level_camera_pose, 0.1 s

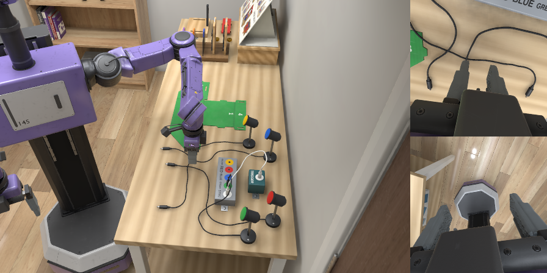R -477 765 494, 0 100 0, -91 0 -42, 94. L -44 925 843, -1 100 0, -4 0 -100, 30. Base. Camera 1013, 0 70 71, 100 0 0
R381691374500600500409500458094 L489731461499600500496500400030 B500500500

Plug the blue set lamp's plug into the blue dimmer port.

L482731468477597500497500400030
